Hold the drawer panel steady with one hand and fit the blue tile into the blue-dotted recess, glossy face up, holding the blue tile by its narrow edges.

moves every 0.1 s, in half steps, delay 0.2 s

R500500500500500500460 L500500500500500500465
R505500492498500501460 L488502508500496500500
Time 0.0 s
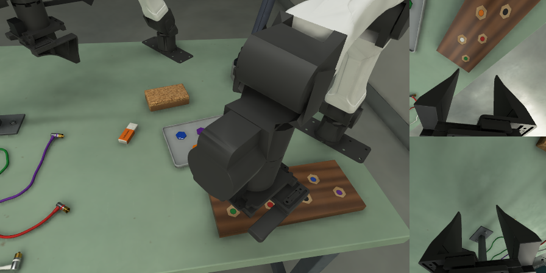C546 R417597411502600501573499432075 L525598311500600502574501433075

R513502480493500504460 L470504520500488500500
R534504461490496507460 L441506548502480499500
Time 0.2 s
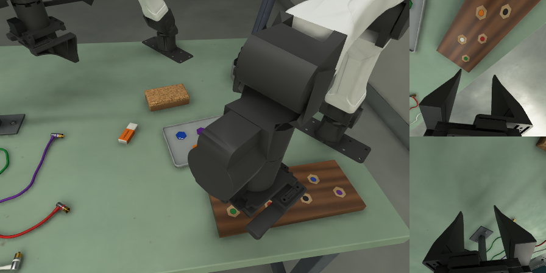C546 R417597410502600501574499432044 L525598311500600502574501433044

R560508437485492507473 L406508583501472497500
R581506423482486509500 L382512612502468499500
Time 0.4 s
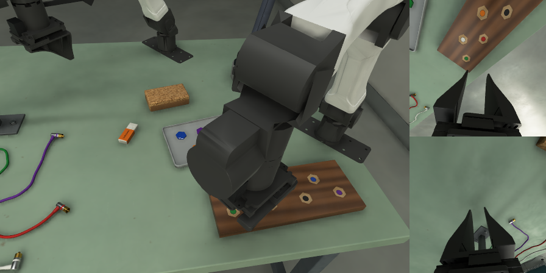C546 R417597410502600500574499432016 L524598312500600502575501434040

R591502417480484510500 L372516633502466499500
R591500417478484510500 L381522644502464499500
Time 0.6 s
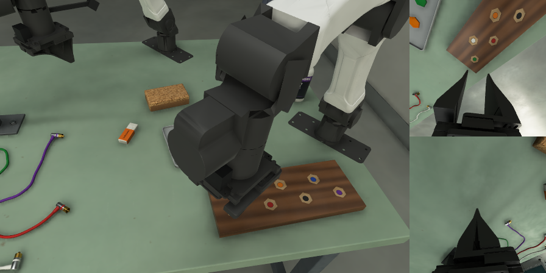C546 R424599405501600499577498436000 L516599321500600502578501437040

R589498421477486508500 L396530649502462496500
R584498427478486507500 L407536651502462496500
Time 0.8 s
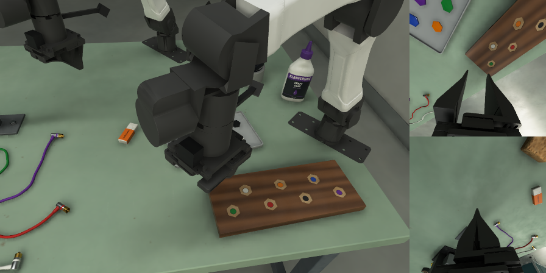C546 R431600399499600495581498441000 L507600332500600503581501441040

R576498437482488505500 L415542653501462497500
R563500447485490503500 L428548642501466497500
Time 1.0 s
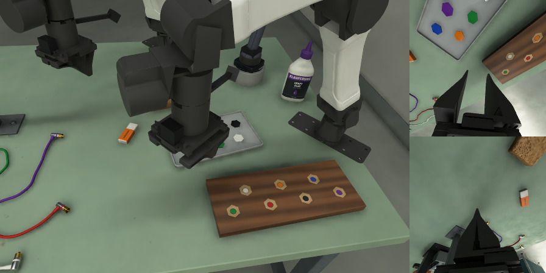C546 R437600394498600492583497445000 L500601343501600503584501445040

R549508461491494501500 L442556628
R534512475494496499500 L462560599501478494500
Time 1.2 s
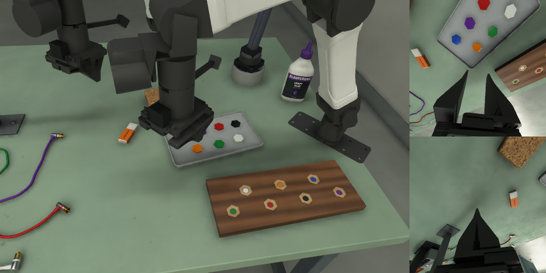C546 R443601389498599488586496449000 L495603355500600503586501449040

R523512488499500498500 L480562568
L491554541501486494500
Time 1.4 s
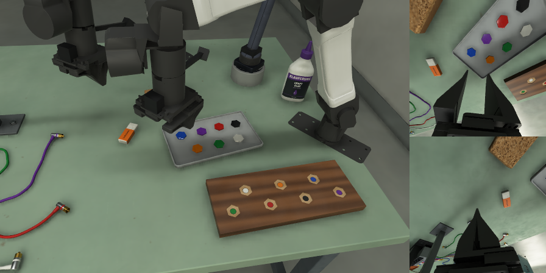C546 R445601387498599487587495450000 L492605362501600503588501452040

L499544520501490494500
L499532510
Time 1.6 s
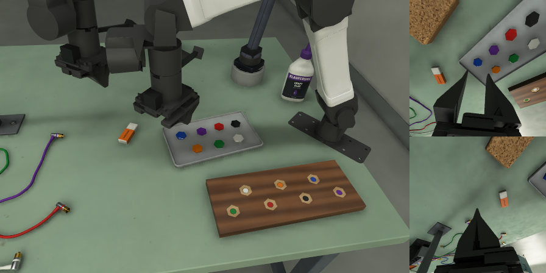C546 R446601387498599486587495450000 L491610368502600503589499455040

L499524506501496497500
hold
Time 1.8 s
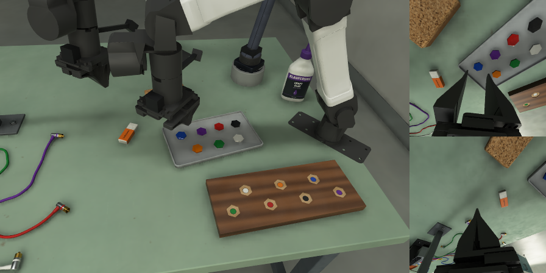C546 R446601387498599486587495450000 L491611369503600503590499456040

hold
hold
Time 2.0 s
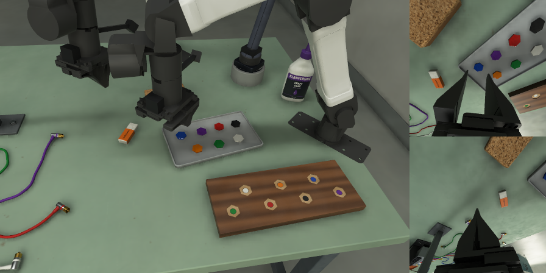C546 R446601387498599486586495450000 L491611369502600503590499457040

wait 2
L500526493499500498500
L496534483497500499500
L497550481496502501500
